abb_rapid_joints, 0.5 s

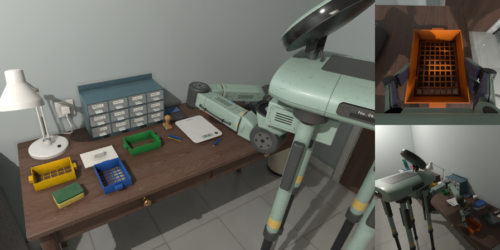R joints 5 95 93 129 105 48 -28, 296 -490 37, -25 -58 -77, -92 40 0, 105. Torso joints 572. Base. Camera 22 849 770, 47 -71 -53, -82 -57 3
MoveAbsJ [4.6,95.2,93.1,129.4,105.1,47.9,-27.6], vmax, fine, tool0;
g_MoveTo 105.2;
Set_torso [572.5];
Set_base [0.0,0.0,0.0];

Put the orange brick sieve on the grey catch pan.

MoveAbsJ [4.4,99.3,86.0,128.7,96.2,51.2,-25.5], vmax, fine, tool0;
g_MoveTo 96.9;
Set_base [-0.1,0.2,0.0];
